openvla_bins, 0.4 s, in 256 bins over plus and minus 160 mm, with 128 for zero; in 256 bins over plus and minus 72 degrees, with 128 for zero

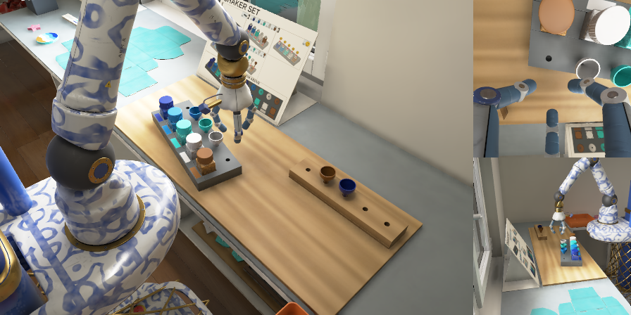R -3 -71 1042, 2 72 70, -16 -69 71, 49, tips 0 -32 146, 28 16 146, -28 17 146. Base. Camera 798, -2 -72 -69

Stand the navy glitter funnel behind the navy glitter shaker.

193 152 99 128 123 123 92 128 128 128 129 128 129 128 128 128 128 128 128
